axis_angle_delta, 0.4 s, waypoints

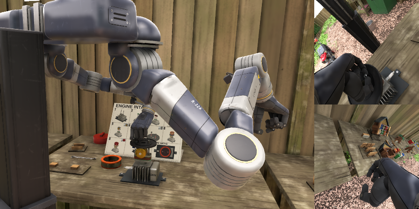R 433 -430 311, 0 0 -100, 94 -34 0, 11, tips 17 29 107, 18 66 108, 6 44 74, -10 40 66, -21 39 59. L 407 80 163, 0 -1 -100, 98 18 0, 0, tips 20 -35 106, 19 -56 108, 6 -45 63, -10 -43 56, -22 -42 51. Base. Camera -352 -630 533, 77 62 -18, 63 -77 3

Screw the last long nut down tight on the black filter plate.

right position: -0.1 -0.1 0.0; gripper: 1.1; thumb: -0.1 0.0 0.0; index: 0.0 0.0 0.0; middle: 0.0 0.0 0.0; ring: 0.0 0.0 0.0; little: 0.0 0.0 0.0
left position: -0.3 0.1 0.1; rotation: 0.01 0.00 -1.00 44.2; gripper: 0.0; thumb: 0.0 -1.2 -0.6; index: 0.2 1.1 -0.7; middle: 0.0 0.1 0.0; ring: 0.0 0.0 0.0; little: 0.0 0.0 0.0
base: 0.0 0.0 0.0
